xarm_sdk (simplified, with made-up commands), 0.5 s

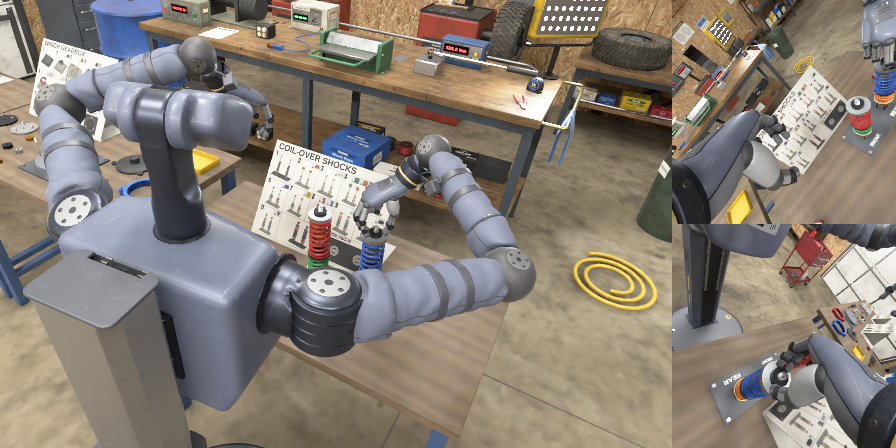R 468 -179 1037, 1 -1 -100, -44 90 -1, 27, tips 17 25 125, 23 67 125, 6 67 125, -10 40 66, -22 39 59. L 501 161 1181, 0 0 -100, -86 50 0, 46, tips 15 -16 124, 24 -77 125, 6 -77 125, -10 -40 66, -22 -39 59. Base. Camera -372 -400 1687, 75 29 -60, 39 -92 5
right.set_servo_cartesian([467.7, -178.8, 1036.7, -179.5, 0.2, -153.7])
right.set_gripper_position(239)
right.move_thumb(16.9, 25.2, 124.8)
right.move_index(23.4, 67.3, 125.3)
right.move_middle(6.2, 67.1, 125.4)
right.move_ring(-10.3, 40.0, 66.0)
right.move_little(-21.6, 39.1, 59.4)
left.set_servo_cartesian([500.6, 161.2, 1181.0, -179.9, -0.3, -120.2])
left.set_gripper_position(403)
left.move_thumb(15.1, -16.4, 124.0)
left.move_index(23.8, -77.2, 125.3)
left.move_middle(5.9, -76.7, 124.9)
left.move_ring(-9.8, -40.2, 65.9)
left.move_little(-21.6, -39.5, 59.5)
base.move(0.0, 0.0, 0.0)

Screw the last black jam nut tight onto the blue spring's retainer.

right.set_servo_cartesian([467.7, -179.0, 1035.7, -179.9, 0.1, -155.6])
right.set_gripper_position(87)
right.move_thumb(16.0, 42.1, 119.7)
right.move_index(22.4, 60.6, 123.5)
right.move_middle(6.0, 59.2, 122.6)
right.move_ring(-10.2, 40.2, 60.8)
right.move_little(-20.2, 39.1, 55.1)
left.set_servo_cartesian([500.4, 160.5, 1181.3, -179.9, -0.2, -120.2])
left.set_gripper_position(400)
left.move_thumb(14.8, -16.2, 124.1)
left.move_index(23.7, -77.0, 125.2)
left.move_little(-21.5, -39.6, 59.3)
base.move(0.1, 0.0, 0.0)
